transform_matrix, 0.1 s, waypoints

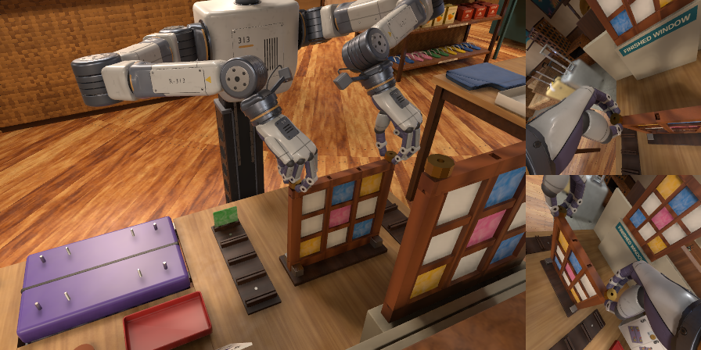R 631 -129 277, -1 0 -100, 87 50 -1, 16, tips 14 30 124, 24 61 126, 7 61 125, -10 43 56, -22 42 51. L 630 102 276, -1 1 -100, -92 -39 0, 17, tips 15 -31 124, 24 -63 125, 6 -62 125, -10 -40 59, -21 -40 53. Base. Camera 1135 -393 719, -74 29 -60, 38 92 -3
right matrix: -0.496 0.868 -0.007 0.631 0.868 0.496 -0.004 -0.129 0.000 -0.008 -1.000 0.277; gripper: 0.016; thumb: 0.014 0.030 0.124; index: 0.024 0.061 0.126; middle: 0.007 0.061 0.125; ring: -0.010 0.043 0.056; little: -0.022 0.042 0.051
left matrix: 0.387 -0.922 -0.005 0.630 -0.922 -0.387 0.007 0.102 -0.008 0.002 -1.000 0.276; gripper: 0.017; thumb: 0.015 -0.031 0.124; index: 0.024 -0.063 0.125; middle: 0.006 -0.062 0.125; ring: -0.010 -0.040 0.059; little: -0.021 -0.040 0.053
base: 0.000 0.000 0.000

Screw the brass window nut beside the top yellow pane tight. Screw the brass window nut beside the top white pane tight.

right matrix: -0.056 0.998 -0.008 0.631 0.998 0.056 0.000 -0.129 0.000 -0.008 -1.000 0.277; gripper: 0.002; thumb: 0.017 0.044 0.120; index: 0.022 0.052 0.123; middle: 0.006 0.054 0.123; ring: -0.011 0.043 0.056; little: -0.021 0.041 0.051
left matrix: -0.099 -0.995 -0.007 0.630 -0.995 0.099 0.002 0.101 -0.001 0.007 -1.000 0.276; gripper: 0.002; thumb: 0.016 -0.041 0.121; index: 0.023 -0.057 0.124; middle: 0.006 -0.057 0.123; ring: -0.010 -0.041 0.057; little: -0.021 -0.041 0.051
